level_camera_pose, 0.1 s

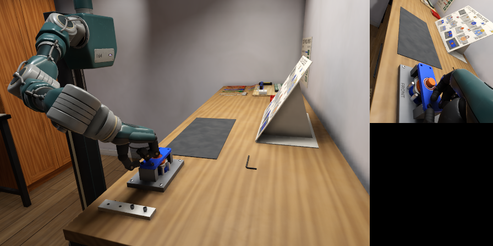R -116 264 525, 13 98 13, 72 -18 67, 5, tips 18 33 107, 18 61 108, 6 43 74, -10 40 66, -22 39 59. Base. Camera 318, -2 30 96, 100 6 0
R471566381513598513572482567005t500500500i500500500m500500500r500500500l500500500 B500500500

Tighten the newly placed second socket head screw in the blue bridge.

R471566381512599512572483567002t500503500i500497500
